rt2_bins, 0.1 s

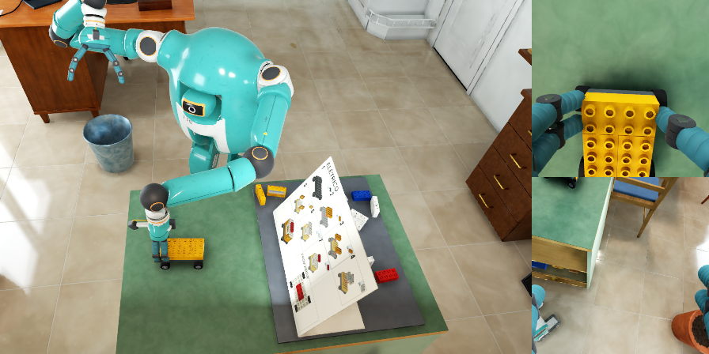R 306 -260 1193, 57 29 -77, 68 -69 25, 126, tips 0 -75 146, 12 74 147, -12 74 147. L 594 139 910, 1 0 -100, -90 -44 -1, 57, tips 0 37 145, 12 -37 147, -12 -37 147. Base. Camera 1075 598 1964, -62 -22 -75, -41 91 8

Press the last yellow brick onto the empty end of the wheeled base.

0 128 128 128 128 128 128 0 128 128 128 128 128 128 128 128 128 128 128 128 128 128 128 169 128 128 128 128 128 128 128 128 128 128 128 128
